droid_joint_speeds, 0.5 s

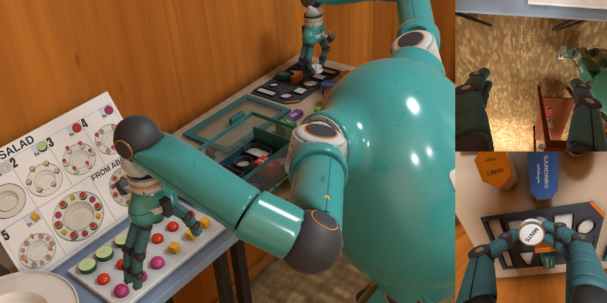R joints 99 88 -85 85 103 -81 -66, 517 -445 66, -1 0 -100, 10 100 -1, 35, tips 0 -27 145, 12 25 147, -12 26 147. L joints -65 63 107 111 -69 115 -101, 105 577 254, 0 0 -100, -1 -100 0, 126, tips 0 75 145, 12 -74 147, -12 -74 147. Torso joints 431. Base. Camera -556 1028 960, 60 -58 -55, -74 -66 -12

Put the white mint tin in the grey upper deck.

[-0.07, -0.11, 0.00, -0.04, -0.04, 0.09, -0.09, 0.84, 0.000, -0.002, 0.000, 0.000, 0.000, 0.000, 0.000, 0.002, 0.001, 0.00, 0.00, 0.00, 0.00, 0.00, 0.00, 0.00, 0.00, 0.000, 0.000, 0.000, 0.000, 0.000, 0.000, 0.000, 0.000, 0.000, 0.000, 0.000, 0.000, 0.000]
